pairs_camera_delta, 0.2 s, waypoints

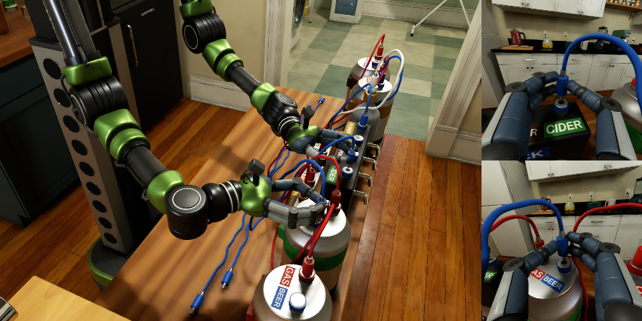R 139 79 680, 98 13 -16, -21 60 -78, 11, tips 0 -12 142, 12 16 146, -12 15 146. L 244 -12 848, 81 37 -45, -58 54 -60, 11, tips 0 15 142, 12 -13 146, -12 -13 146. Base. Camera 747, 0 -78 -63

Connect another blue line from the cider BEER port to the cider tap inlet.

R: position x=+1 y=+8 z=+6 rotation rx=+0.1 ry=+0.0 rz=+0.1 grip=-11 thumb thumb_x=+0 thumb_y=+24 thumb_z=-13 index index_x=+0 index_y=-24 index_z=-10 middle middle_x=+0 middle_y=-24 middle_z=-11 | L: position x=+0 y=+9 z=+7 rotation rx=+0.0 ry=-0.1 rz=+0.0 grip=-11 thumb thumb_x=+0 thumb_y=-26 thumb_z=-14 index index_x=+0 index_y=+22 index_z=-11 middle middle_x=+0 middle_y=+24 middle_z=-12 | base forward=+0 left=+0 turn_left=+0.0
